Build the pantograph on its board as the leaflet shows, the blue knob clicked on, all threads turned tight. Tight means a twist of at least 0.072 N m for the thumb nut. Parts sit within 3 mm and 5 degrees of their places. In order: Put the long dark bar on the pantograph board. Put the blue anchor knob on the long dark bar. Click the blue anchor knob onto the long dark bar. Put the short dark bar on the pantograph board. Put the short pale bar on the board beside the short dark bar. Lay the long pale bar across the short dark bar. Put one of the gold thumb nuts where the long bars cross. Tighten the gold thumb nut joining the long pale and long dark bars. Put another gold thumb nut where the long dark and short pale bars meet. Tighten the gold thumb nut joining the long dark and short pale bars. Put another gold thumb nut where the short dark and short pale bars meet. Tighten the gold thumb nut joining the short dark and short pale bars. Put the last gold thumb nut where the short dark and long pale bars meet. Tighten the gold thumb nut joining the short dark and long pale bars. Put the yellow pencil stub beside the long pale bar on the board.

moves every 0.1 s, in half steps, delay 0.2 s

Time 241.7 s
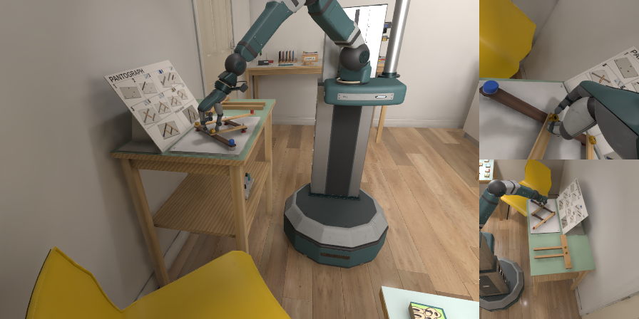C527 R469578470497600499407497462010t515529624i515566626m506544569e560471511

Rm500500502
Rm500500502
R500500500m500500502
Rt500504500i501493499m500500503
hold
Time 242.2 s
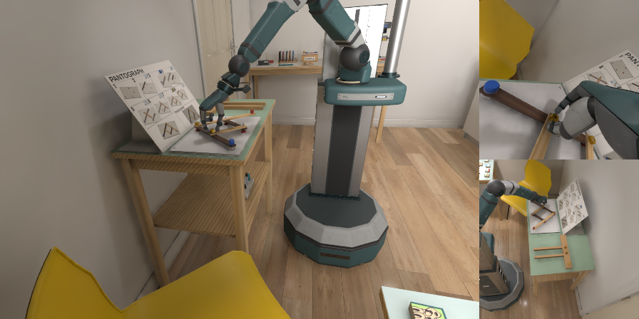C527 R469578470494600498408494462010t515529624i515566626m506544572e561471511

Ri500494500
Rt500499500i499500500
Rt500503499i500496499m500500499
Rt500507498i501492497m500500497
hold
Rt500508498m500500497
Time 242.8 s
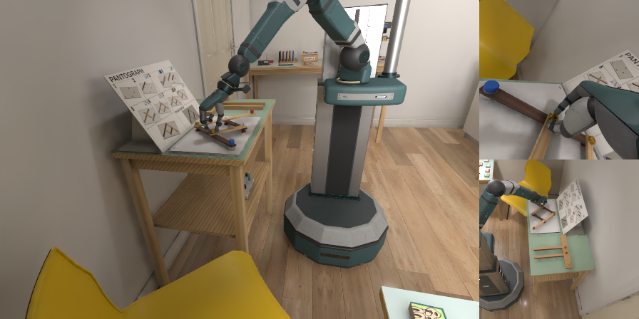C527 R469578470494600498408494462006t516532624i515561626m506544574e561471511

Rm500500497
Rm500500497
Rm500500497
hold
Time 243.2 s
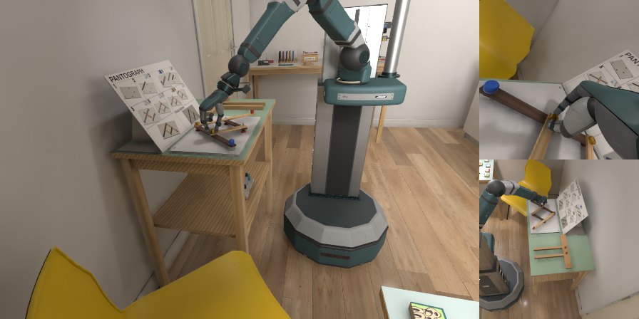C527 R469578470494600498408494462004t515533624i516560625m506544569e561471511

Rm500500497
hold
hold
Rt501507498m500500497
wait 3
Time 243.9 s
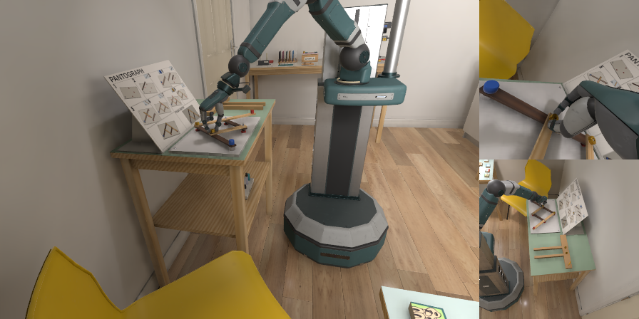C527 R469578470494600498408494462004t515533624i516560625m506544565e561471511

hold
Rt501503499i501497499m500500501
Rt500496500i500504500m500500502
Rt498495500i501505500m500500503
Rt494497500i505503500m500500503
Rt490501500i510499500m500500503
Rt488505500i512495500
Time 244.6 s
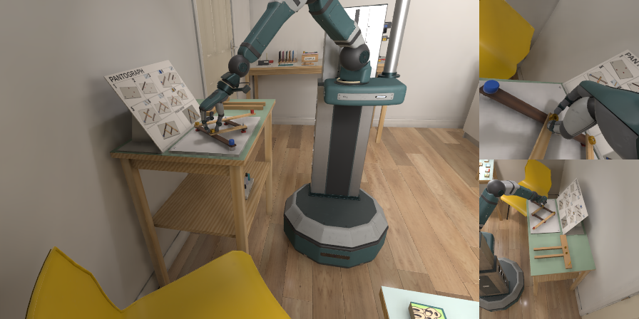C527 R469578470494600498408494462010t515529624i516564625m507544566e561471511

Rt491507500i508494500m500500502
Rt498508500i502493499
Rt505510499i497491498
Rt508510499i495490498m500500501
